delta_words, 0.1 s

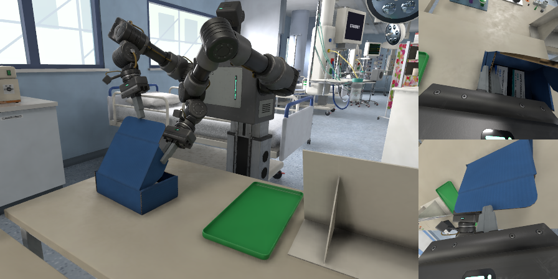R -234 178 952, 25 94 -23, -71 34 62, 0. L -145 305 855, -47 65 -60, -80 -2 60, 2. Base. Camera 459, 1 27 96, 100 -2 0

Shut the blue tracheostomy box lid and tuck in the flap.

R left 1 down 1 tipaway 0 open 1 L left 1 up 1 tipleft 1 open 17 B500500500
